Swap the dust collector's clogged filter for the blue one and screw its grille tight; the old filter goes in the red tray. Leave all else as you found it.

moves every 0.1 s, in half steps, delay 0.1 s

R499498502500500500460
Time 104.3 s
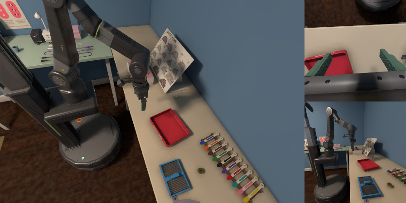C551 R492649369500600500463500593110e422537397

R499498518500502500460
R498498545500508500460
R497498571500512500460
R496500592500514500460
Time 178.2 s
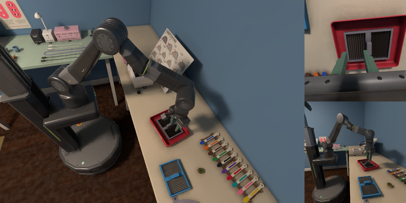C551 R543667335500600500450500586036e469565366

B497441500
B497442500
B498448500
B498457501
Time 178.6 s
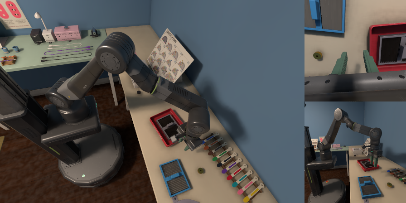C551 R552667310500600501450500586036e477565342

B499468500
B499480500
hold
hold
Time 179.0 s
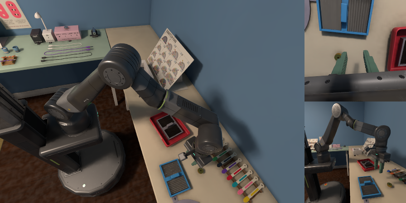C551 R556667299500600501450499586036e480565333

R477494485500506500500 B500500500
R455492458500512500500
R438490440500518500500
R430486437500520500500
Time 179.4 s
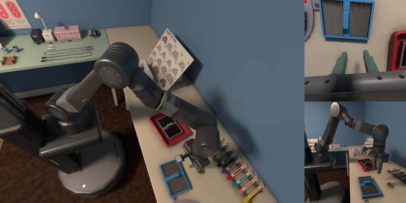C551 R551666295500600500454499589036e478563331

R436488446500518500500
R454492460500512500500
R474494481500506500500
R490496494
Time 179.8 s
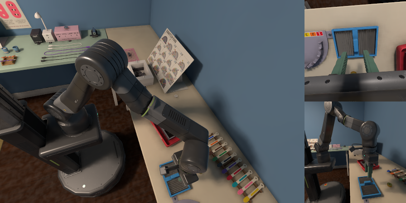C551 R537664282500600501466499594036e470558325

hold
hold
R502522508
R505546512
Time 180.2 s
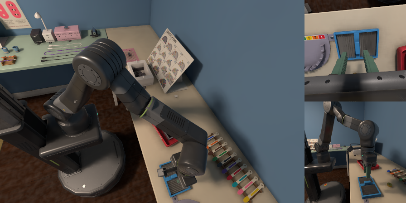C551 R537664282500600501466499594036e470558325

R508562511
R506566510498502499500
R501554507
R498534503
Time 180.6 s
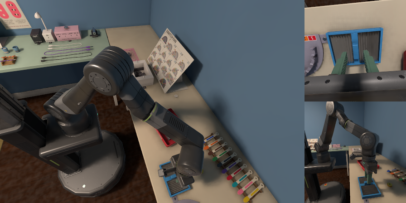C551 R539677284500600500467500594036e476563324

R499514502
hold
hold
hold
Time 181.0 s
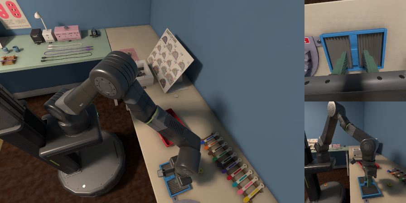C551 R539682285500600500467500594036e478565324

R497498501500500500464
hold
hold
hold
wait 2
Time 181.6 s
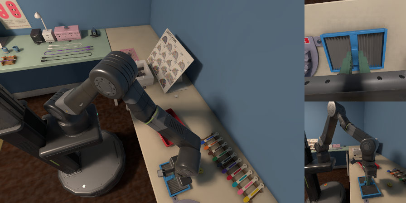C551 R539682285500600500467500594013e478565324

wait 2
R497482501
R497452505
R492430523
R484422548
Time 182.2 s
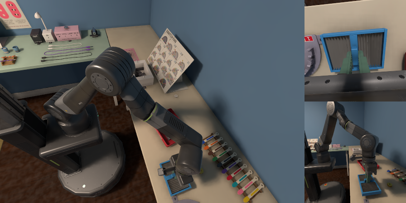C551 R538673287500600500467500594013e474560326

R476430571
R470450589
R467468599
R468480601
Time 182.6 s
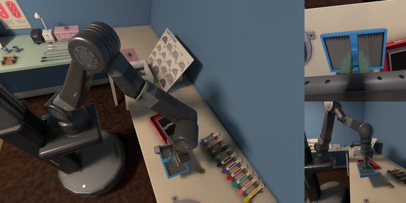C551 R533662305500600500467500594013e464550337

R467488603
R466492605
R466492605
R467490603
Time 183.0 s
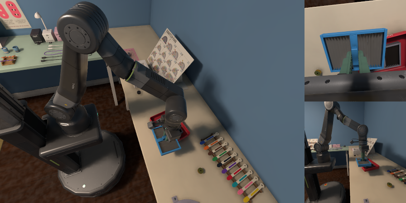C551 R526660328500600500467500594013e455544348

R467490603
R467492603
R467492603
R467490603
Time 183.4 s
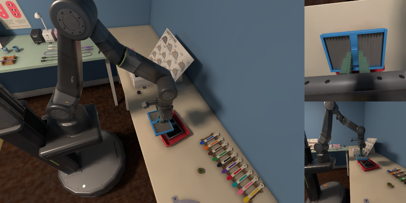C551 R519658352500600500467500594013e448541357

R467490603
R467492603
R467492603
R467492603
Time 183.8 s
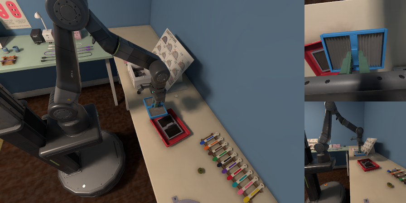C551 R513657372500600500467500594013e443539363

R467492603
R469492604
R469490604
R468492601
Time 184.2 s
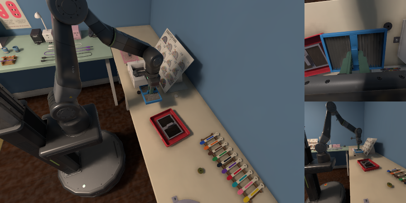C551 R506655395500600500467500594013e438539371

R468492601
R468492601
R469492604
R470492602
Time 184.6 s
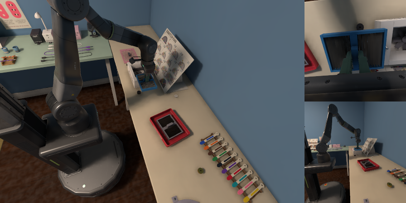C551 R499654421500600500467500594013e435540382

R468490601
R468492601
R468494601
R468496601
